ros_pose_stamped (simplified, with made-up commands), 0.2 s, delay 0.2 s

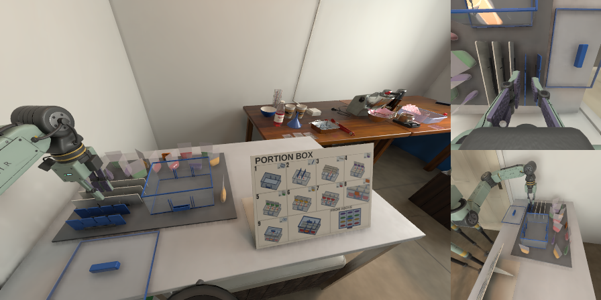R 660 241 148, 0 0 -100, -98 20 0, 21. Base. Camera 238 -30 542, 75 -27 -60, -34 -94 0
pose: {position: {x: 0.6602, y: 0.2413, z: 0.1483}, orientation: {x: 0.633, y: -0.775, z: 0.002, w: 0.001}}
gripper: {position: 0.0210}
base: {forward: 0.0000, left: 0.0000, turn_left: 0.000}

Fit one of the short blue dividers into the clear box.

pose: {position: {x: 0.6713, y: 0.2817, z: 0.1040}, orientation: {x: 0.631, y: -0.776, z: 0.000, w: -0.003}}
base: {forward: -0.0002, left: 0.0000, turn_left: 0.000}
